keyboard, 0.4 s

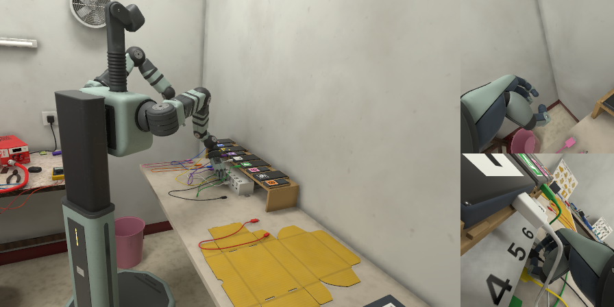R 6 621 1347, 14 99 -4, 35 -9 -93, 5, tips 11 26 90, 15 50 93, 6 37 55, -8 36 48. L -233 445 1679, 46 87 19, 38 0 -93, 11, tips 14 -23 90, 15 -56 92, 5 -36 62, -8 -34 55. Base. Camera 647, 3 33 94, 100 -8 0

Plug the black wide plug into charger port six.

R> z9 thumb 0 -10 2 index -2 11 2 middle 0 -1 5 ring 0 -2 5 L> x1
